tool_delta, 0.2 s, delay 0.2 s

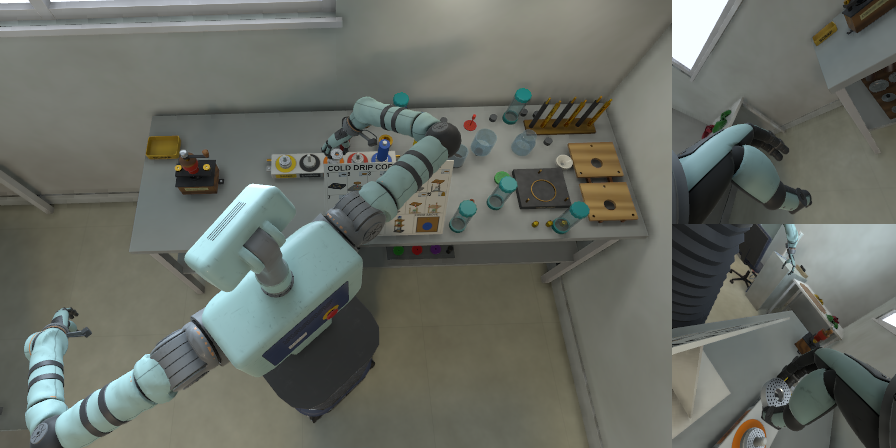R -7 1212 778, 0 100 0, -98 0 -22, 34, tips 13 16 104, 18 63 105, 4 64 105. L -777 1279 234, 0 100 0, 56 0 -83, 51, tips 13 -8 105, 18 -71 106, 4 -71 105. Base. Camera 1419, -1 92 40, 100 1 0

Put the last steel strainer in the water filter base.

R500499500500500500485t501510498i500492499m500496499 L501501499500500500501t500500500i500499500m500500500 B528532500
